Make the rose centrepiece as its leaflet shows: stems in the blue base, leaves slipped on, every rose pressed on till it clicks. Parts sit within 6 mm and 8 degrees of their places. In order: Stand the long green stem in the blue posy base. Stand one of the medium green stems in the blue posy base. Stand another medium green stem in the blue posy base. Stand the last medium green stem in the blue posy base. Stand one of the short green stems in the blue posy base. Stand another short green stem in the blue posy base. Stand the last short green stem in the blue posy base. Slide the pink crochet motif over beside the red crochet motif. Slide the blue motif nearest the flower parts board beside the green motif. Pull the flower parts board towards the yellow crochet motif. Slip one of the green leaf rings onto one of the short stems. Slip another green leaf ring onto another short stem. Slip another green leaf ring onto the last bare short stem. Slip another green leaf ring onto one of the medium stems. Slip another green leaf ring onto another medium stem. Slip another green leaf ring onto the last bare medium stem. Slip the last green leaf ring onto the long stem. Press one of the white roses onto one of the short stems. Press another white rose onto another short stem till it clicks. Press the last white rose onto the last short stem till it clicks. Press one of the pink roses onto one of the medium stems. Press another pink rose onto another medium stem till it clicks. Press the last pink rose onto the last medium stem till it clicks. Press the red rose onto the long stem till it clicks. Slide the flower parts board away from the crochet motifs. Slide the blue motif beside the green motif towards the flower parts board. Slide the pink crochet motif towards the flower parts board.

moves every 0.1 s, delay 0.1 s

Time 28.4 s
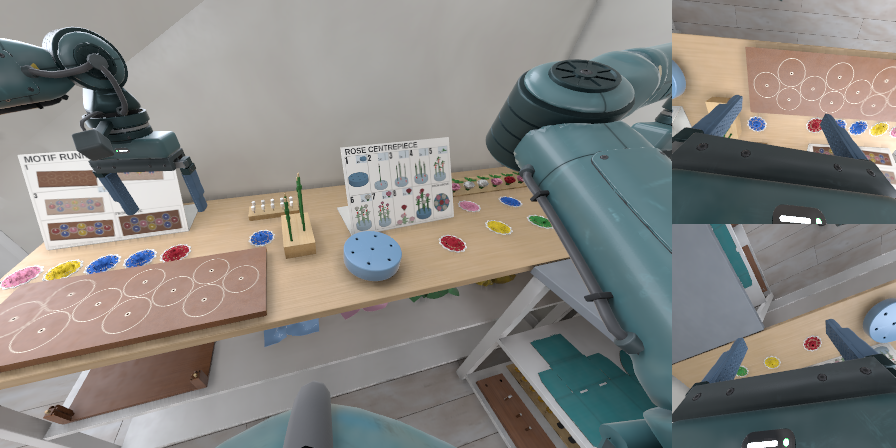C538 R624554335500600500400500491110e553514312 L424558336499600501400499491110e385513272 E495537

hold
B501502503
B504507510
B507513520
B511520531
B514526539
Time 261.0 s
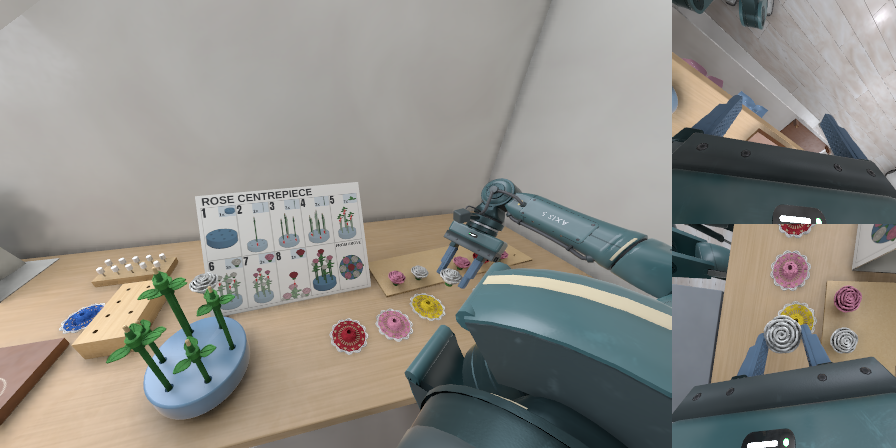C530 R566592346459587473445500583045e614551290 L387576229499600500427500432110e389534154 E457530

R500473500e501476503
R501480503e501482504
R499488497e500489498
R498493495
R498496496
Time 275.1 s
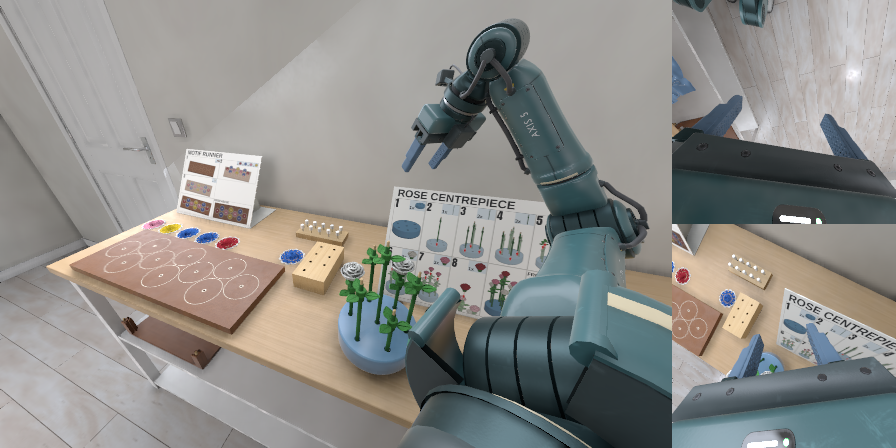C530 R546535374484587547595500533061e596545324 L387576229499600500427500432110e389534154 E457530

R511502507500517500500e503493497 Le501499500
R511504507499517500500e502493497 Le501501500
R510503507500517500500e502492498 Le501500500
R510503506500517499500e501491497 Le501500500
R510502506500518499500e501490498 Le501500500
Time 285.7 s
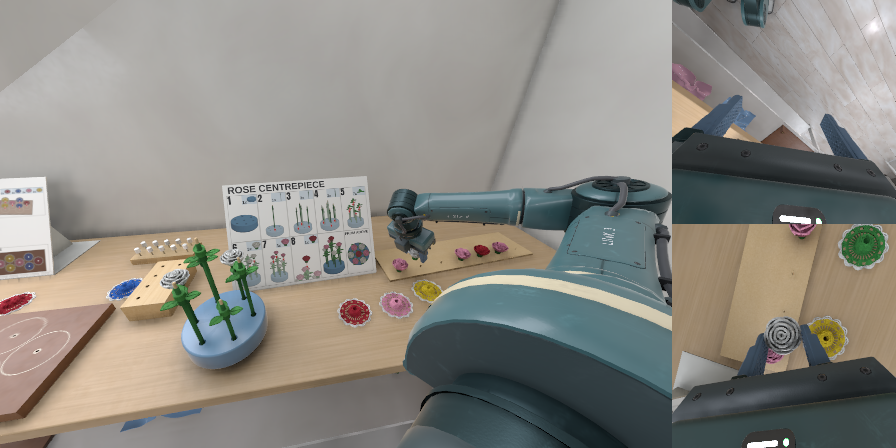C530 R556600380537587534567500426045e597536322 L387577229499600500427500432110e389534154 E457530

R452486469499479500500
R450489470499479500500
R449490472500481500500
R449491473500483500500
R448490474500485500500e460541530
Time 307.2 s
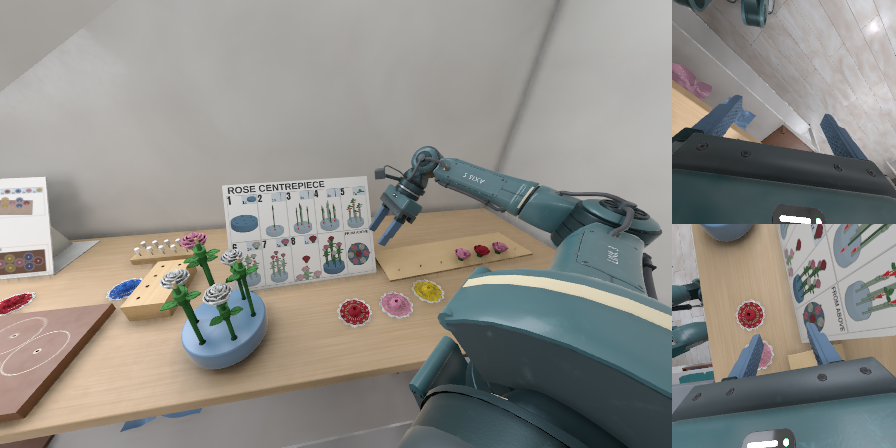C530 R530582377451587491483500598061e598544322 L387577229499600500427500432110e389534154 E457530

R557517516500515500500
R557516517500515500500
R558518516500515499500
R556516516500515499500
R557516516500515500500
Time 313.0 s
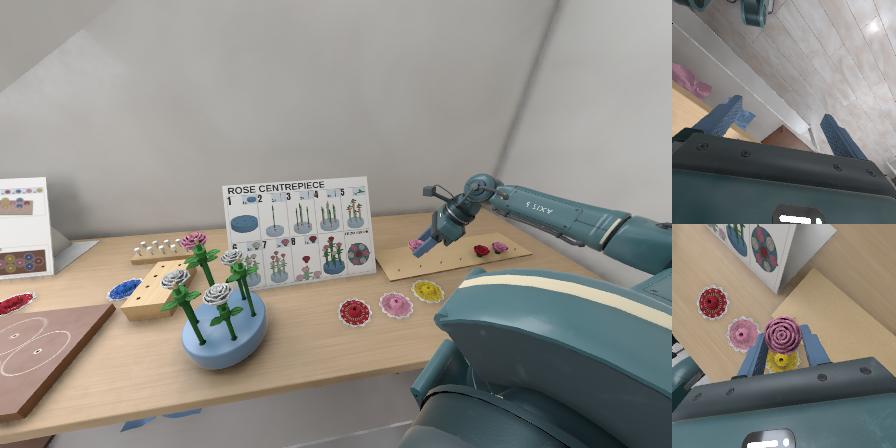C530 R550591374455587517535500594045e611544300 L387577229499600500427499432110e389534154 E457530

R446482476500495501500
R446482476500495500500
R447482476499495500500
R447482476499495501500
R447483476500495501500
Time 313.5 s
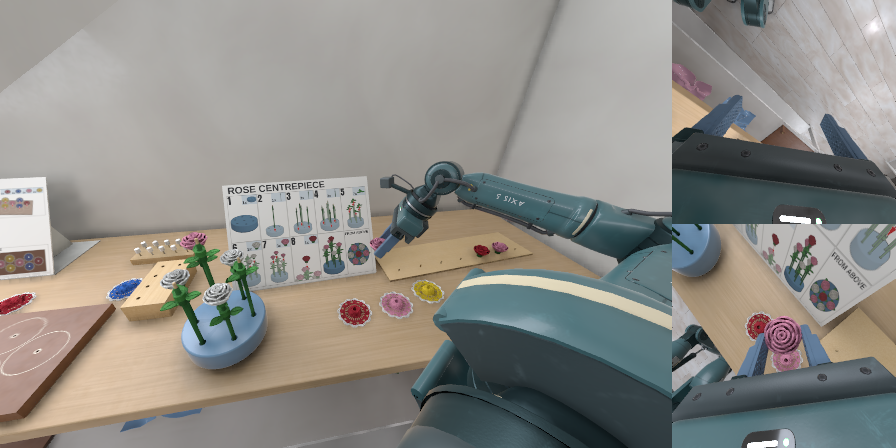C530 R521581361453587513526500596045e605543312 L387577229499600500427499432110e389534154 E457530

R447482476500495500500
R447482476500495500500
R447482476500495500500
R447482477500496501500
R447482477500496501500e453495536
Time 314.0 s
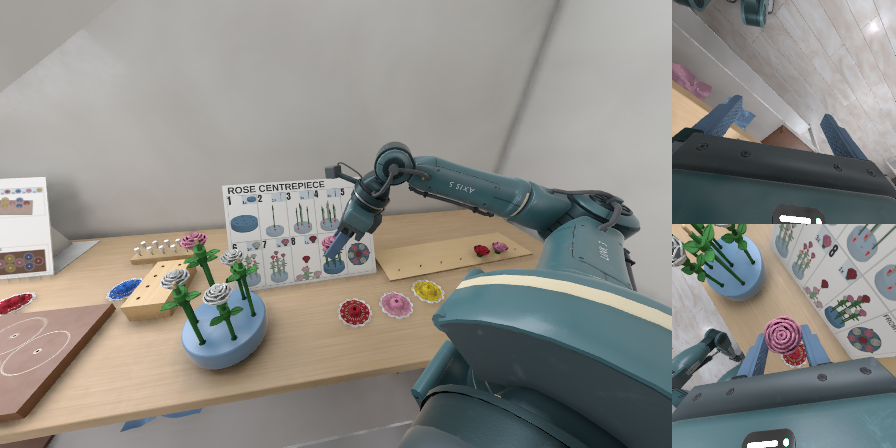C530 R492571348452587508517500598045e587543332 L387577229499600500427499432110e389534154 E457530

R451483478500496500500e453492531
R456485480500496500500e455492525
R465488484500497501500e463494517
R473491488500497500500e471494512
R481493492e479493507
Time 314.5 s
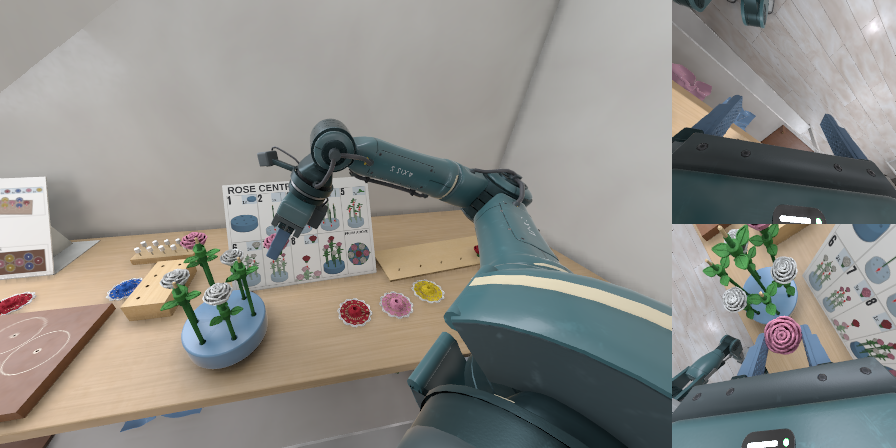C530 R469563337451587505511500599045e565539344 L387577229499600500427500432110e389533154 E457530

R487496494500499501500e487497504
R493497497500499501500
R496498498
hold
hold
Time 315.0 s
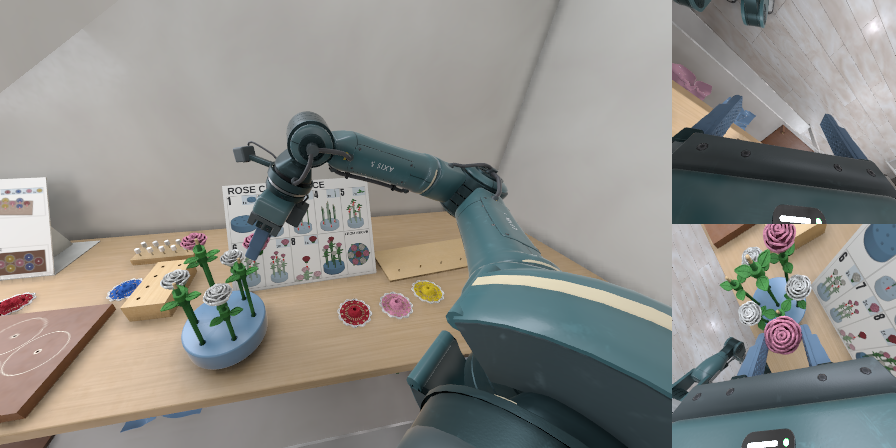C530 R463562335451587504509501600045e560538346 L387577229499600500427499432110e389534154 E457530

hold
hold
hold
R495500500
R490501500
R485502500
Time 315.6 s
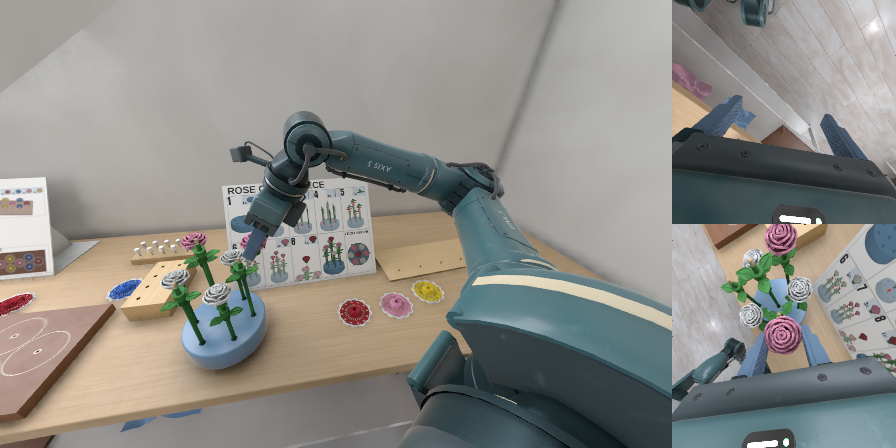C530 R461562335451587504509500600045e558538346 L387577229499600500427500432110e389534154 E457530

R483502500
R485502500
R488501500
R492501500
R496502500
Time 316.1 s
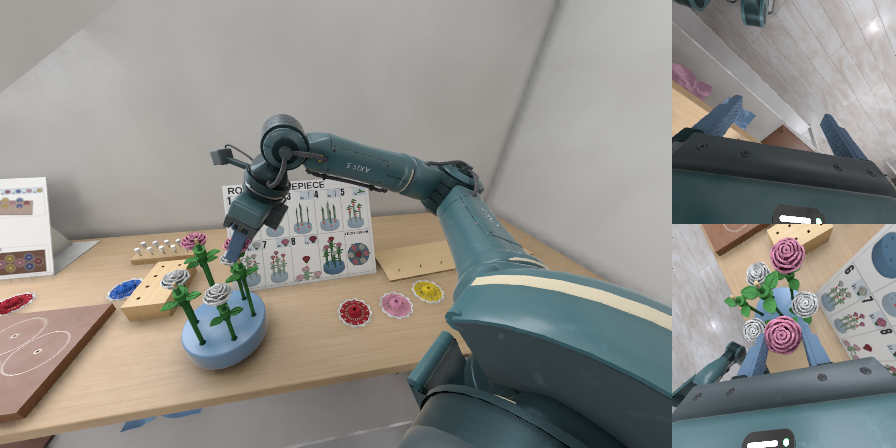C530 R455563335451587504509501600045e552538348 L387577229499600500427500432110e389534154 E457530

R498503500
R499504500
R500505500
R501505500
R501504500
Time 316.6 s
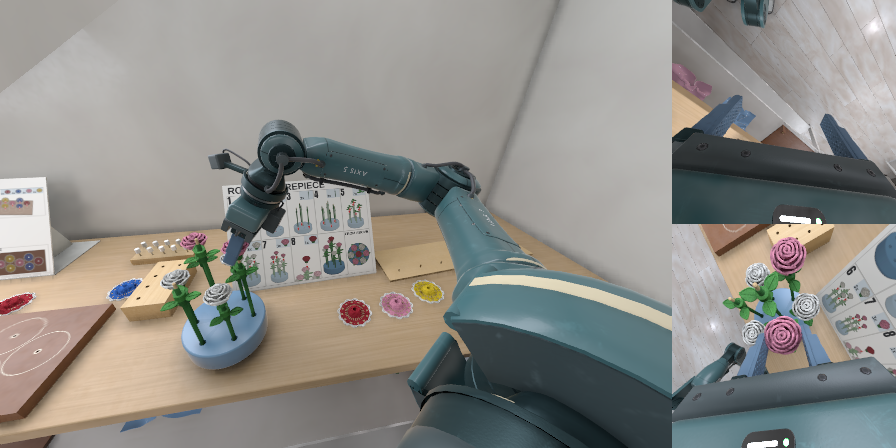C530 R454565335451587504509500600045e551539348 L387577229499600500427500432110e389534154 E457530

R500503500
hold
hold
R500500500
hold
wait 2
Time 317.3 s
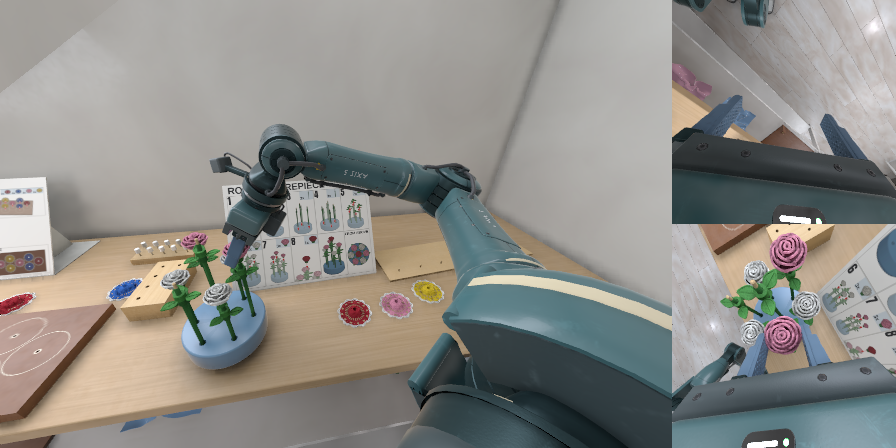C530 R454566335451587504509500600045e551539348 L387577229499600500427500432110e389534154 E457530

R500503500
R500506500
R500508500
R500510500
R500514500
R501517500
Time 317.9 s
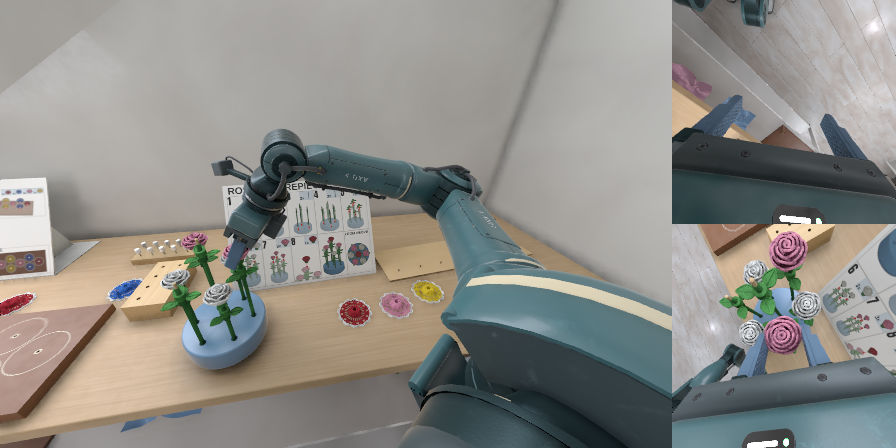C530 R454567335449586505509500600045e552540348 L387577229499600500427500432110e389534154 E457530

R501517500
R501518501
R501519501
hold
hold
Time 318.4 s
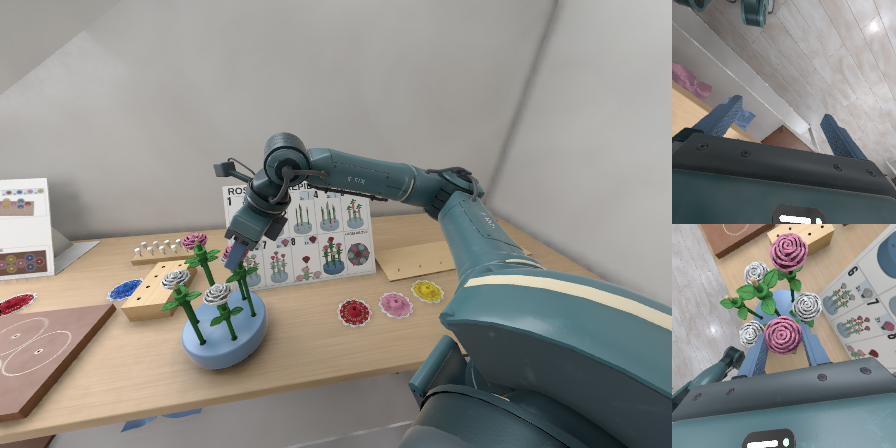C530 R453567335447585505509500600045e553541348 L387577229499600500427500432110e389534155 E457530

R501512501
R501506501
R500503501
R500500500500500497510
R501500500500500498504
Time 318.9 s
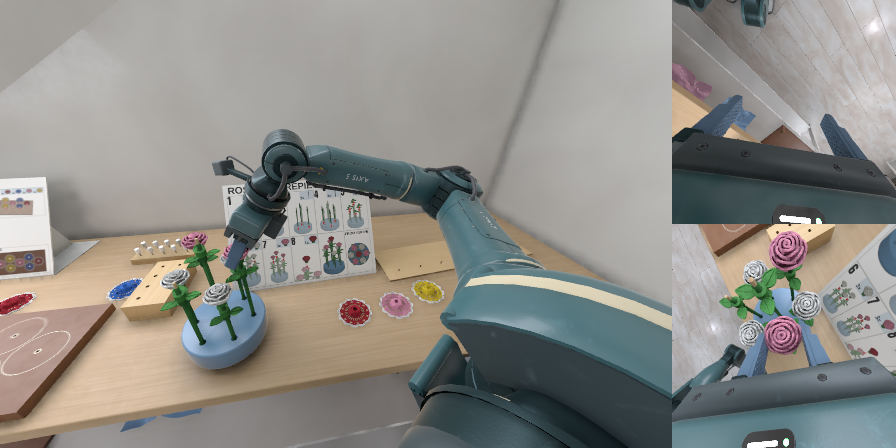C530 R454567335450586504509501600045e551540348 L387577229499600500427500432110e389534154 E457530

hold
R500500500
R500499500500500500509
R503493499
R509487500500501500500
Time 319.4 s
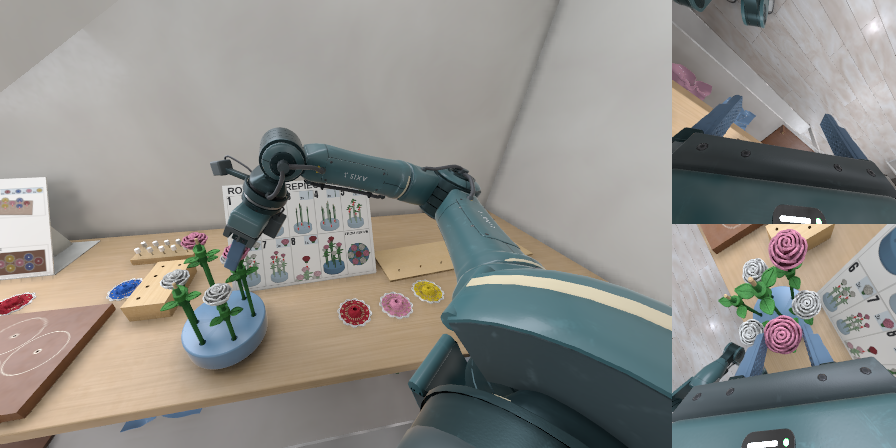C530 R454566335451587504509501600057e552540348 L387577229499600500427500432110e389534154 E457530

R521484503500503500500
R532485507500506500500
R544495513500511500500
R553506519500515500500
R556513522500517500500
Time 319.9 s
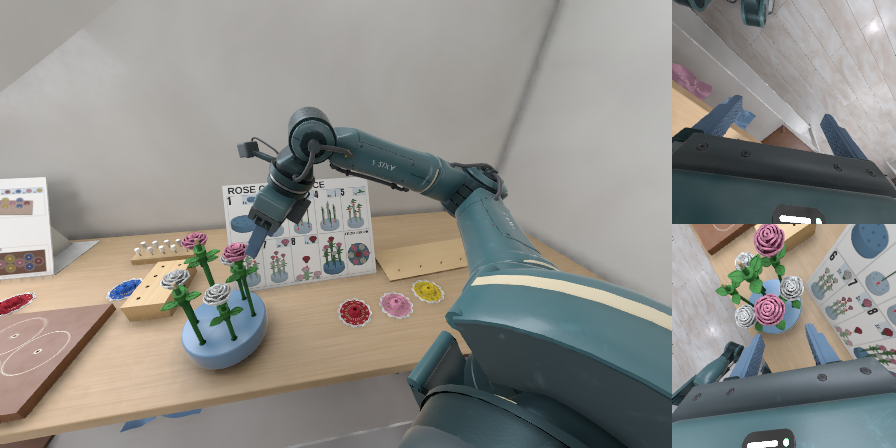C530 R470561339451587510522500598058e570540342 L387577229499600500427500432110e389534154 E457530

R556514522500518500503
R556514522500518499500
R556514522500517499500
R556515522499517499500e541506460
R556514522499518500500e537507459
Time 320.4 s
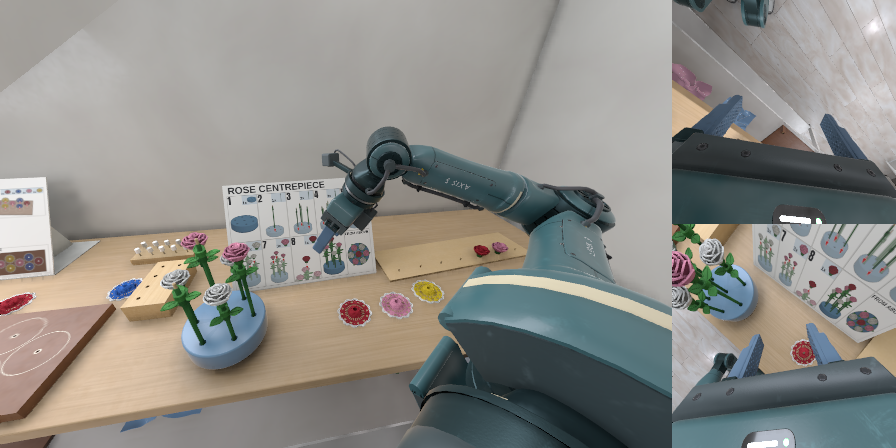C530 R501568351458587526552500585061e597543323 L387577229499600500427500432110e389534154 E457530

R556513523500518500500e532506458
R556513523501518500500e527504459
R556514522500518499500e522503462
R556514522500518499500e516503465 Le500500500
R556513523500518500500e513503467
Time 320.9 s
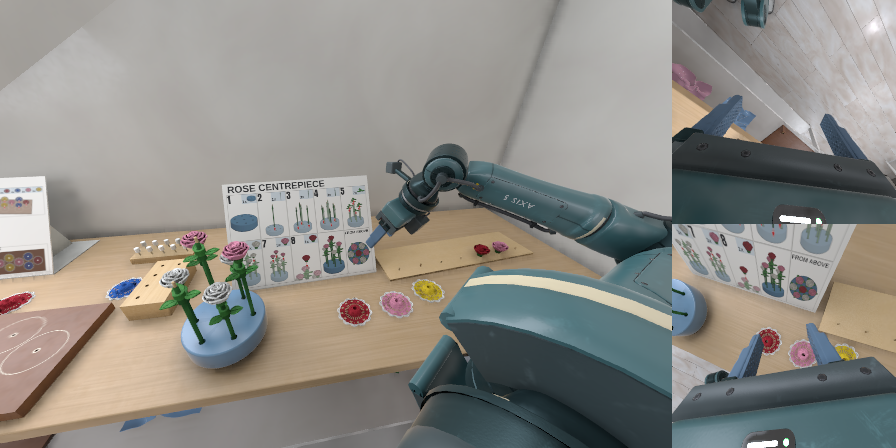C530 R531575363469587538577500563061e611545301 L387576229499600500427500432110e389533154 E457530

R556513523500518500500e510502472
R555514522500518499500e507499478
R556515522500518499500e505500481
R556515522500518500500e504500485
R556515522500518500500e502501490
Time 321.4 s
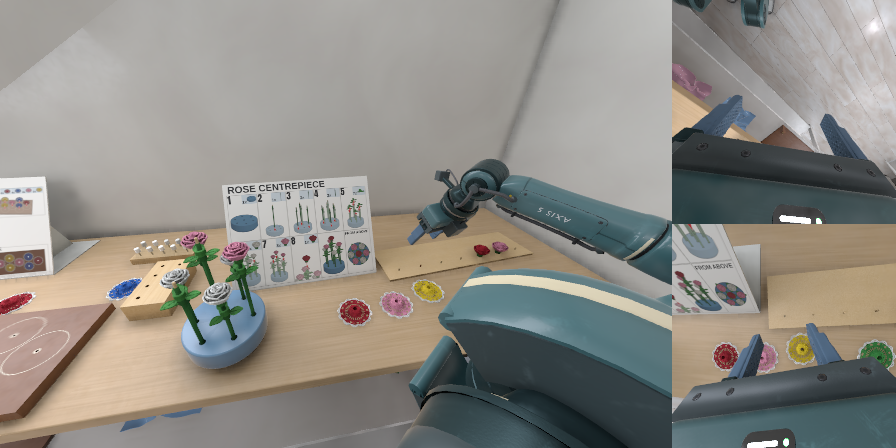C530 R559582374481587545593500537061e614546291 L387577229499600500427500432110e389533154 E457530

R556515522500518499500e501500496
R555514522501517499500e500500498
R556514522500517500500e499502504
R556514523500518500500e498501508
R555515523500518500500e497501512
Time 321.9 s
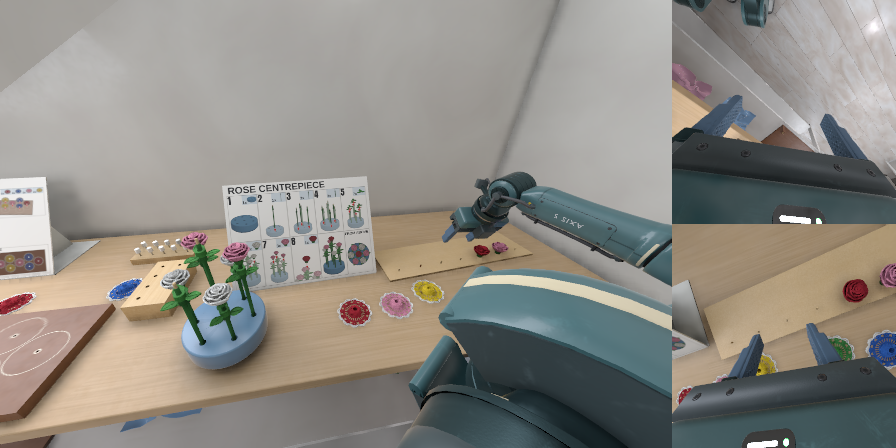C530 R592591388499587549600500502061e614547290 L387577229499600500427500432110e389534154 E457530

R554513522501518499500e496499516
R555514523501518499500e494501520
R555515522500517500500e493501523
R551514521500516500500e490501525
R545513519501515499500e489504526
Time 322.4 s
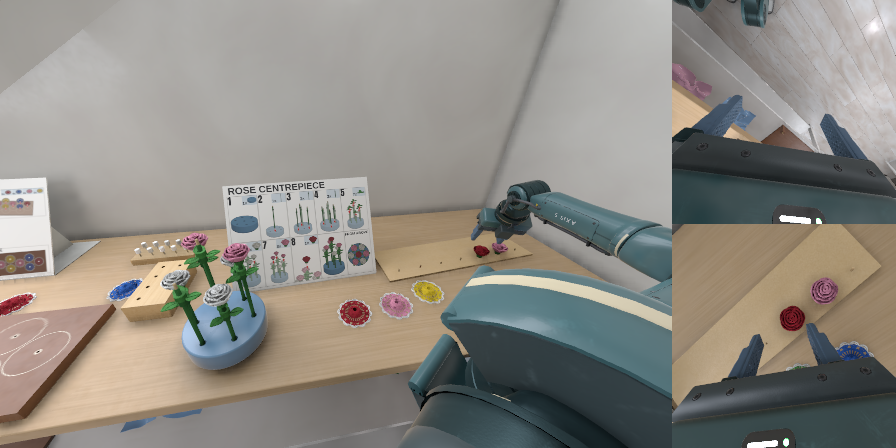C530 R623598399514587546595500470061e611547301 L387576229499600500427500432110e389533154 E457530

R536511517501512499500
R527511513500509500500
R518508509500506500500
R512505506501504499500
R507502504501503499500
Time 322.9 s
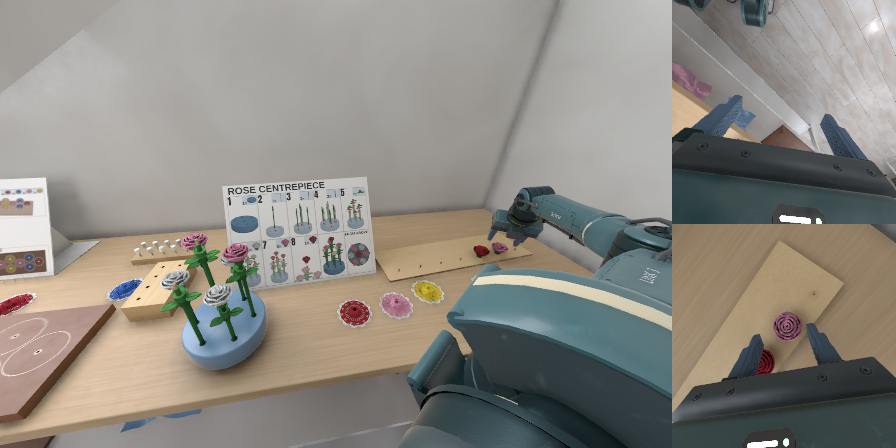C530 R638605406522587543589500454061e606548310 L387577229499600500427500432110e389534154 E457530

R504501503
hold
hold
hold
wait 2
R499503501e499506501 Le500504502
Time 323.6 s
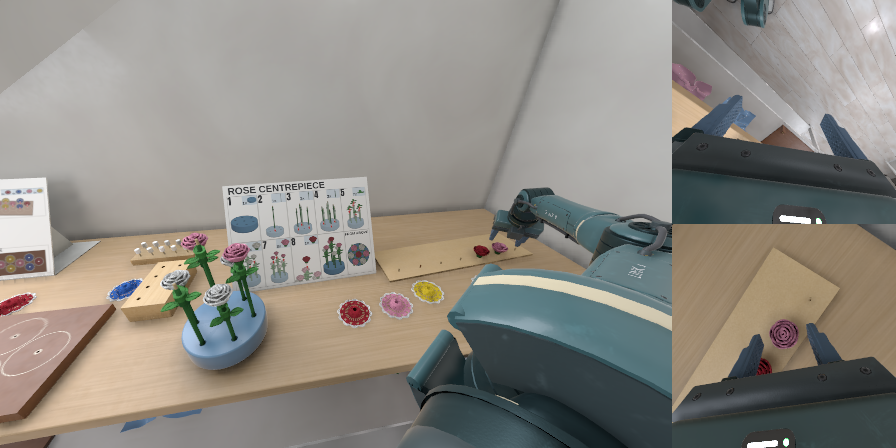C530 R640606407524587543587500451061e605548312 L387577229499600500427500432110e389534154 E457530

R498507501
R498511502
R499513501
R500515501
R500515501
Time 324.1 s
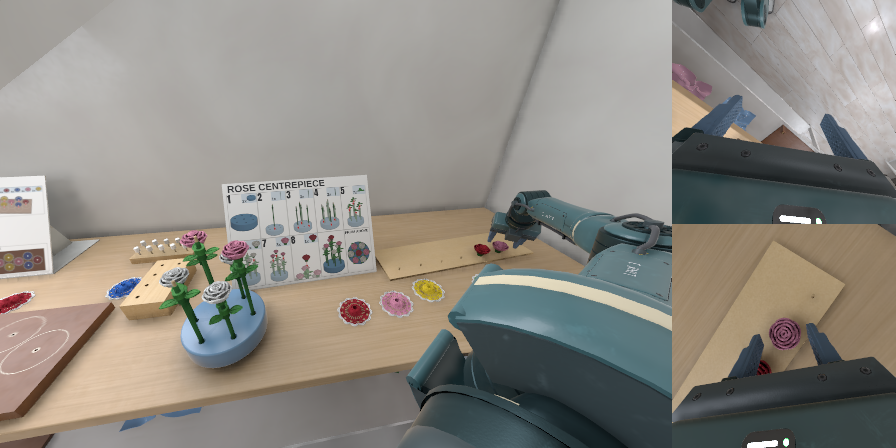C530 R640610407524587543587500451061e604549314 L387576229499600500427500432110e389533154 E457530

R500512500
R500508500
R500505500
R500503500
hold
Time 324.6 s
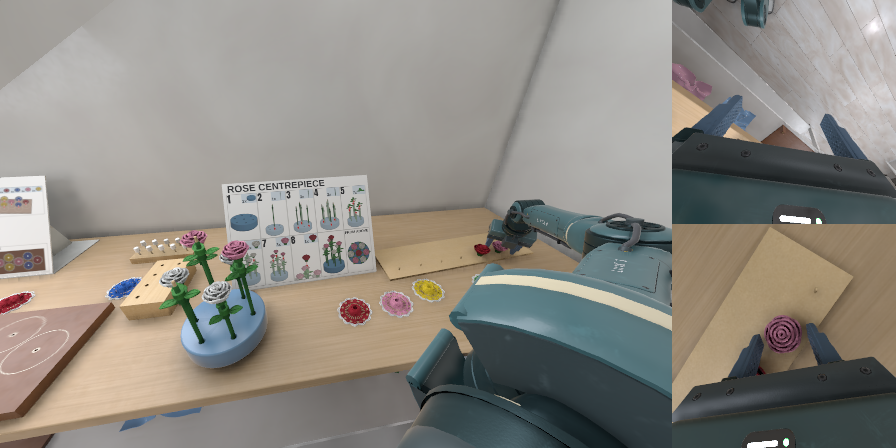C530 R640615408524587543587500451061e603549315 L387576229499600500427500432110e389533154 E457530

hold
R500500500499500500460
R500500500499500500460
R499500500500500500460
R500500500500500500460
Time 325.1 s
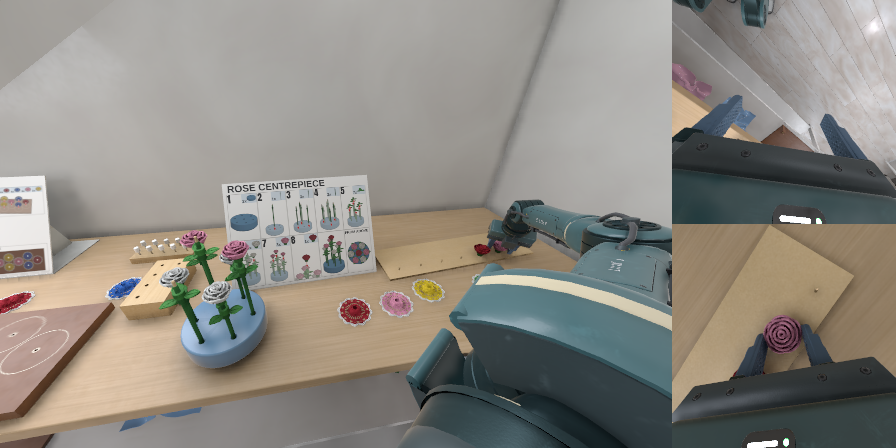C530 R640615408524587543587500451046e603549315 L387576229499600500427500432110e389533154 E457530

R500500500500500500490
R500500500500500500490
R500500500500500500490
hold
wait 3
R500492500
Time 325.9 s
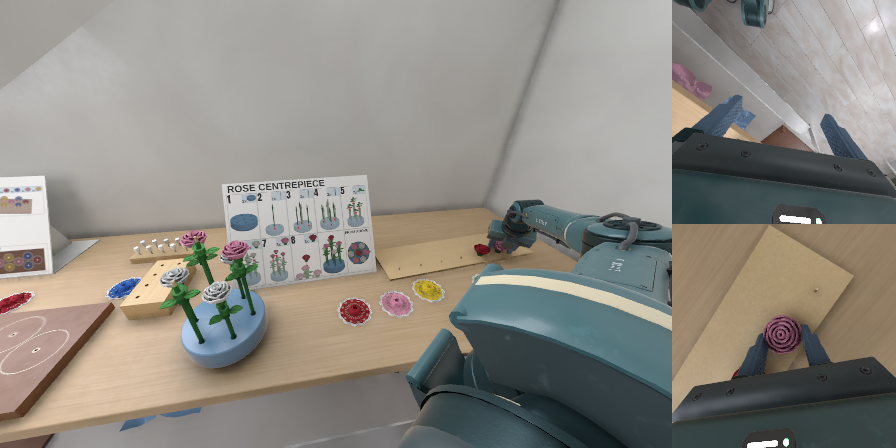C530 R640615408524587543587499451045e603549315 L387576229499600500427500432110e389533154 E457530

R498484499
R490474496500499501500
R482466492500498501500
R472459487500497500500e515496473
R464457483500495500500e514497471
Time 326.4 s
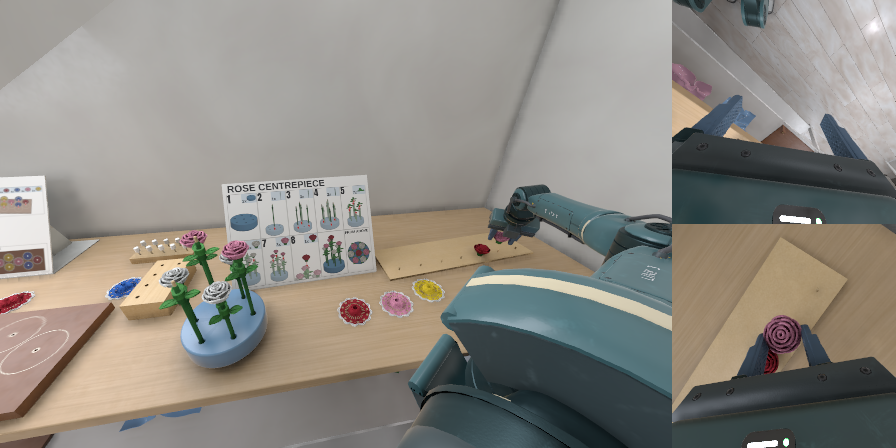C530 R634602405523587543588500453045e606547310 L387576229499600500427499432110e389533154 E457530

R459458481500494500500e512496475
R457461480500493500500e508498480
R454466479499491500500
R452469478499489501500
R449474476499487501500
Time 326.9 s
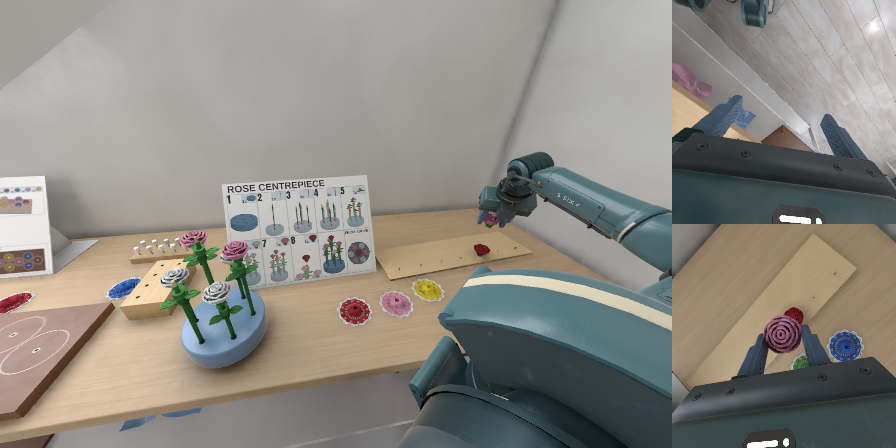C530 R609579393517587547595499467045e613545295 L387576229499600500427499432110e389533154 E457530

R448477475499486501500e503501490
R447481475499486501500e502503493
R445484475500486501500e501501497
R444486474500487501500e500499500
R443487475499487500500e499501506
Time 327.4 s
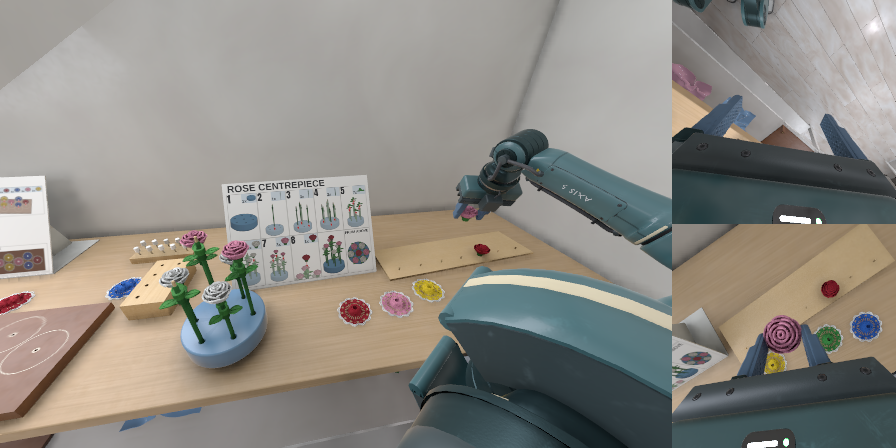C530 R580568380505586550600500491045e614545291 L387576229499600500427499432110e389533154 E457530

R442487476499489500500e496500515
R442487477499491501500e493498523
R442486478499494501500e490498530
R443486478499496501500
R443487478499497500500
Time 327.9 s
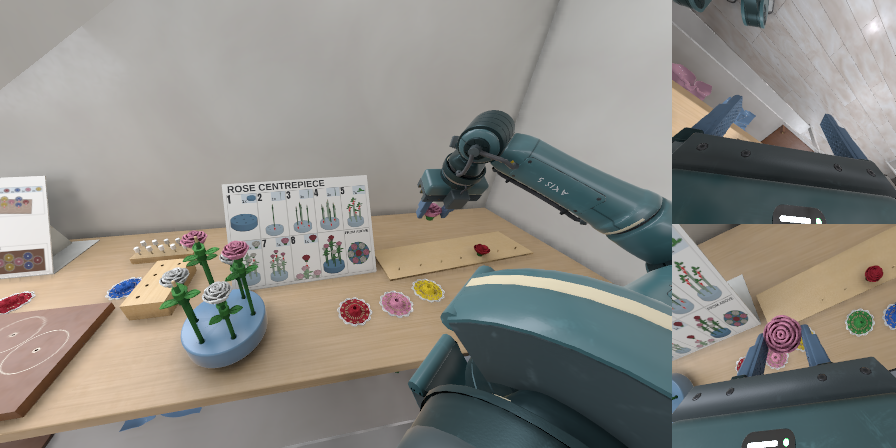C530 R550560367498587550600500505045e609544304 L387576229499600500427499432110e389533154 E457530

R443488478499498500500
R442489477
R443491476
R444494475499498500500
R445498473499497500500e448489541
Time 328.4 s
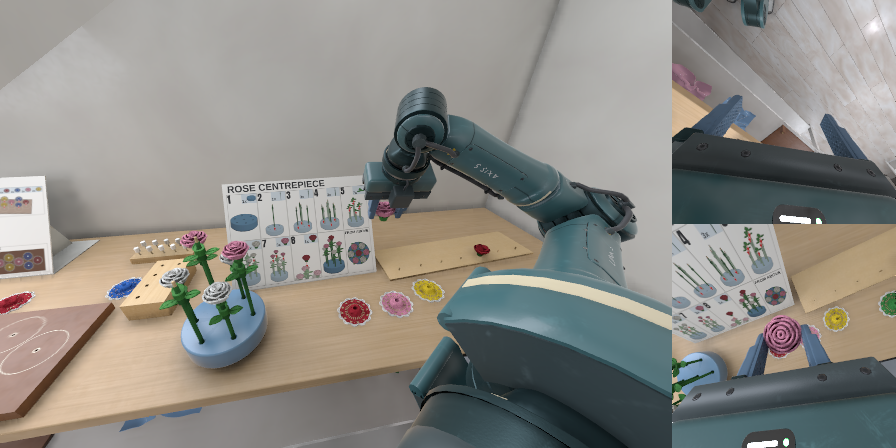C530 R519555354496587549600500508045e588541332 L387576229499600500427499432110e389533154 E457530

R446501471500496500500e448482533
R447502469501494501500e449478525
R447506467499492501500e450474518
R448507467499491501500e452468511
R448508467500490500500e453462505
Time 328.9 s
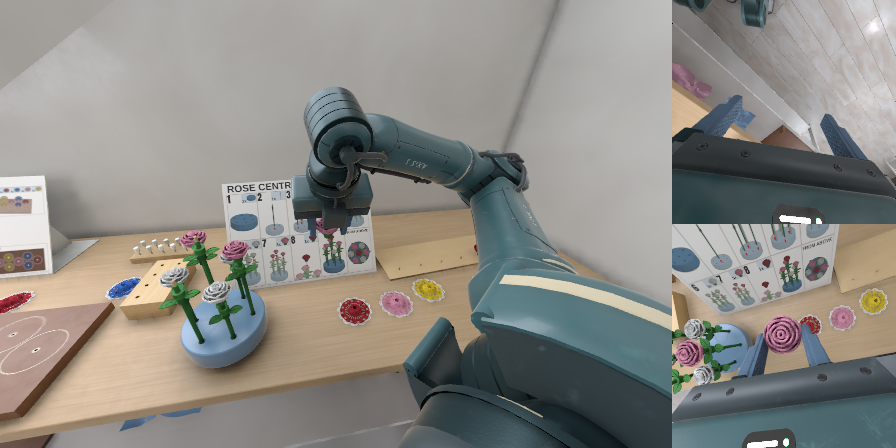C530 R493557339492587548598500518045e565532343 L387576229499600500427499432110e389533154 E457530

R449508467500489500500e454461499
R448508467499488501500e450469496
R448507468499489501500e446481496
R446505470499492501500e440488493
R445503472e439491488
